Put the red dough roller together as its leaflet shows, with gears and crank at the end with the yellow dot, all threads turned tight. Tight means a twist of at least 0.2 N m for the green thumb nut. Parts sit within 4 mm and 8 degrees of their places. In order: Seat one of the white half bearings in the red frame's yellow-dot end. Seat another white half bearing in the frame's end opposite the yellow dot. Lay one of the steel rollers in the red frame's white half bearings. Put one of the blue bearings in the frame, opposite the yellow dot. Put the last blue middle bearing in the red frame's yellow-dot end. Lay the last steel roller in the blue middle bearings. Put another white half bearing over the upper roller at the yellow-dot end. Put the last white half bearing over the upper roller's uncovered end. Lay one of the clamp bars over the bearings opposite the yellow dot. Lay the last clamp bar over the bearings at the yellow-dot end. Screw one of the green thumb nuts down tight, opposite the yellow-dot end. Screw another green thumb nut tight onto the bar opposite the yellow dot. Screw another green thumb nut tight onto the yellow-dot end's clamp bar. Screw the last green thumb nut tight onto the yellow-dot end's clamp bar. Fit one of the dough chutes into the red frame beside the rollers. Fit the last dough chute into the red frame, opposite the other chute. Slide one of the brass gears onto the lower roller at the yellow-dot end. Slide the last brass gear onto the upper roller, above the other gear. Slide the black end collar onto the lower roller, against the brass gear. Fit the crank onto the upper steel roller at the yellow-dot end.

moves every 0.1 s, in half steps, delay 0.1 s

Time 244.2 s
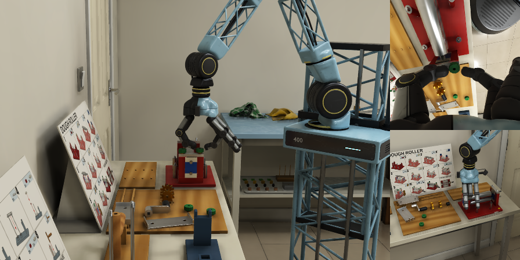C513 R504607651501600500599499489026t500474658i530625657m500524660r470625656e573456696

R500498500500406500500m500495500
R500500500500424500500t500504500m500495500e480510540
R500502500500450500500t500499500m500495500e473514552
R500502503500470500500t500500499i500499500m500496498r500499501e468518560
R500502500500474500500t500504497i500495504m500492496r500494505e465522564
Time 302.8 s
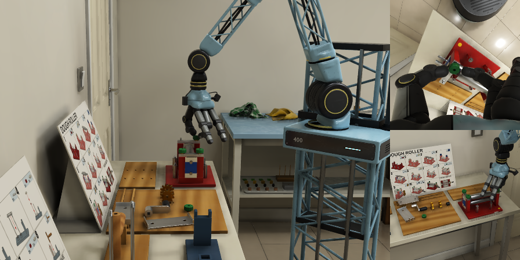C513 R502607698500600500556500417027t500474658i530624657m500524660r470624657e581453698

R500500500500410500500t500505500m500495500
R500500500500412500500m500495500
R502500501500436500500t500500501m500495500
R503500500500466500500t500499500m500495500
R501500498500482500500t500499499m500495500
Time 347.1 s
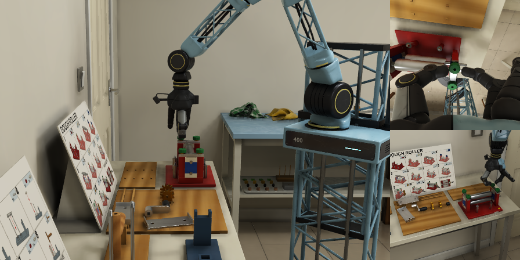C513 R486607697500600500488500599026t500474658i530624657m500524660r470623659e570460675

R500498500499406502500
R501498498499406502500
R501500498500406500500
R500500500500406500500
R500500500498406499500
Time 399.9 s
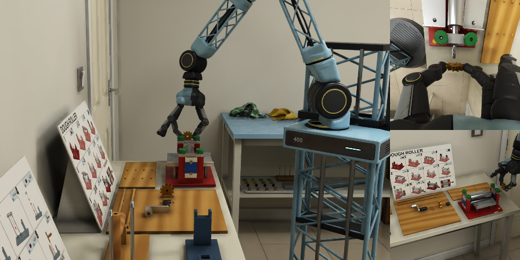C513 R493611714494597478400493495035t500470675i530608671m500528677r470594677e570457704

R501554498
R500534500
R500520500
R501510498
R501502496
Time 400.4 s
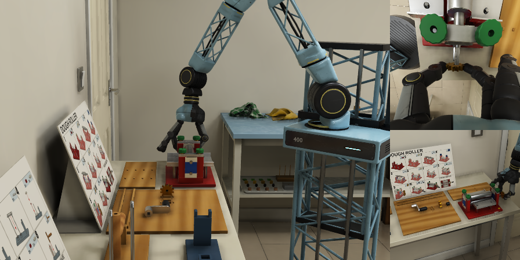C513 R493624714494597478400493495035t500470675i530608671m500528677r470594677e560462706

R501498496
R501498496
hold
hold
hold
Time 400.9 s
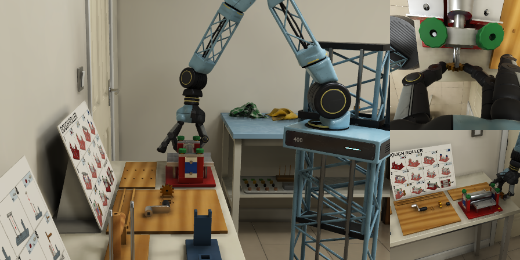C513 R493625713494597478400493495035t500470675i530608671m500528677r470594677e560462706

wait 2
R501500498
R502500497498500499500
R502502497
R502502497
R502500494
R501498488
R501498488
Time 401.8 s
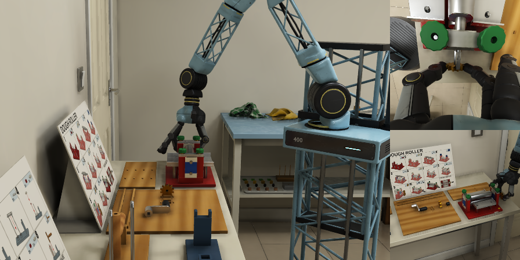C513 R494625712494597478400493495035t500470675i530608671m500528677r470594677e560462706

R501500488
R501500491
R501498491
R501498491
R501498491
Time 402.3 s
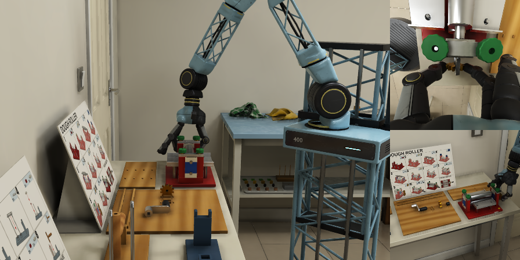C513 R494625709494597478400493495035t500470675i530608671m500528677r470594677e560462705

R501500491
R500500490
R500498490
R500498490
R502498490
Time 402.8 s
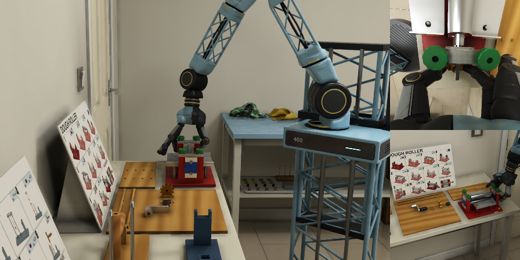C513 R494625707494597478400493495035t500470675i530608671m500528677r470594677e560462704

R502500490
R501500488
Rt500508498m500486496
Rt500499500m500499500
R500498500m500501500
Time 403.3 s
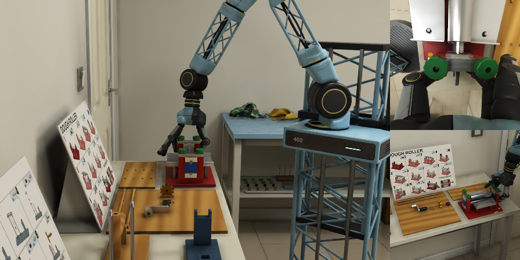C513 R494625704494597478400493495035t500470675i530608671m500528678r470594677e561462703

hold
Rt500500499
Rt500499500m500500499
Rt500497500m500503500
Rt500496500m500503500
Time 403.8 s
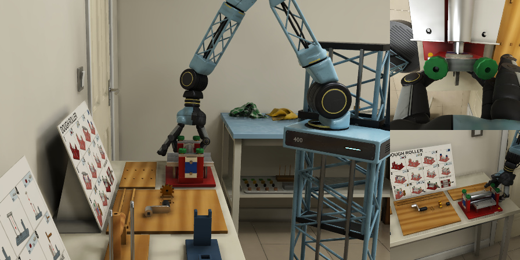C513 R494625704494597478400493495039t500468675i530608671m500530678r470594677e561462703

hold
Rt500498500i500506496r500511494
Ri500511491r500519490
Rm500501500r500520488
Ri500506495r500515489
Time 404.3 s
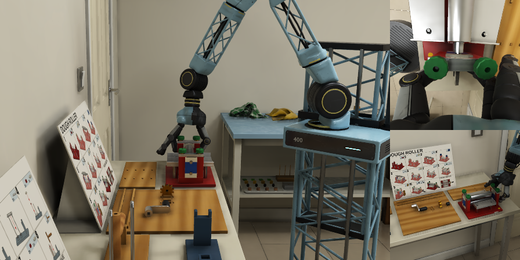C513 R494625704494597478400493495046t500464675i530611668m500533678r470604672e561462703

Ri500506495r500506495
Ri500513489r500507494
R501496506
R499490516r500506495
R499474519t500496500i500505496m500504500
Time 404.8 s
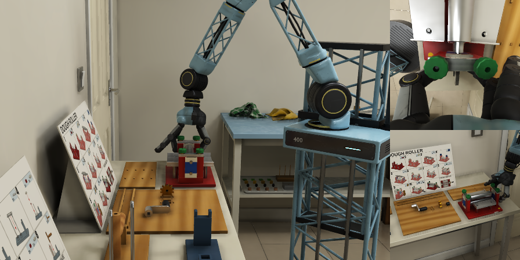C513 R494625704494597478400493495046t500464675i530618663m500534678r470614666e561462703

R501452513i500504496
R500430503i500502498r500506495
R500414497
R498412486
R494422467r500505496
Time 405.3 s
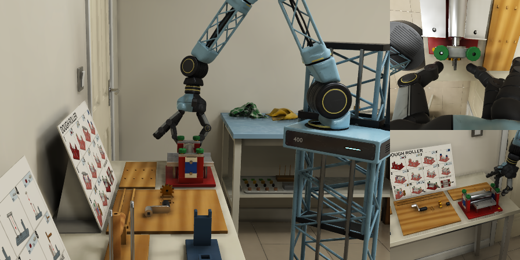C513 R494613707494597478400493495053t500461675i530624657m500537678r470617664e572456702

R490440444r500505496
R486460422500498497500r500505496
R481478404500498497500r500503497
R479492393500500497500
R482498390500500497500
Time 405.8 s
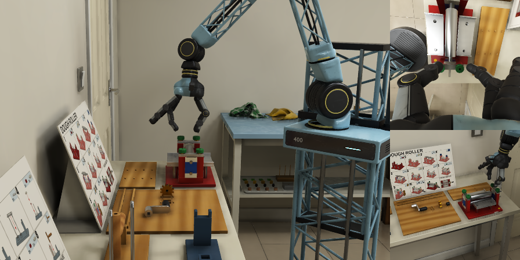C513 R491596691495597478400494495054t500460675i530625657m500538678r470623658e581452697

R482500390500498497500r500501499
R482500390500498497500
R479500390501500498500
R481500391501500498500
R482498390
